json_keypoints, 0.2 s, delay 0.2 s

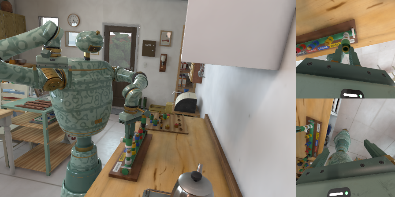R 252 -332 442, 0 0 -100, -50 -87 0, 110. L 485 -98 209, -1 1 -100, -5 -100 -1, 22. Base. Camera 999 -735 619, -53 80 -26, 82 57 8
{"right": {"points": [251.7, -332.2, 561.7, 283.9, -275.9, 441.6, 219.5, -388.8, 441.8]}, "left": {"points": [486.0, -98.7, 329.1, 484.2, -118.7, 208.9, 486.3, -76.5, 209.3]}, "base": [0.0, 0.0, 0.000]}

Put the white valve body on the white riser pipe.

{"right": {"points": [251.7, -331.3, 562.0, 283.9, -275.0, 441.9, 219.5, -387.9, 442.0]}, "left": {"points": [487.3, -100.7, 327.0, 486.7, -110.2, 207.0, 487.7, -90.0, 207.0]}, "base": [-0.1, 0.1, 0.000]}
